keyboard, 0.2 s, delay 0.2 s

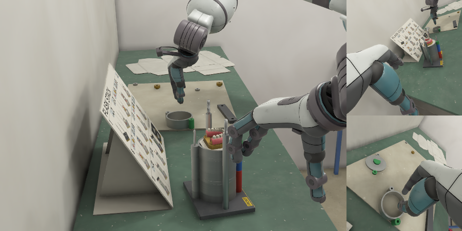R -1 508 1497, 1 100 0, -21 1 98, 9, tips 22 38 153, 24 79 155, 9 54 93. L 154 357 669, -4 97 23, 69 19 -70, 119, tips 22 14 152, 30 -130 154, 6 -130 154. Base. Camera 620, -1 36 93, 100 4 0

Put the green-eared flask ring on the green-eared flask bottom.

R> f1
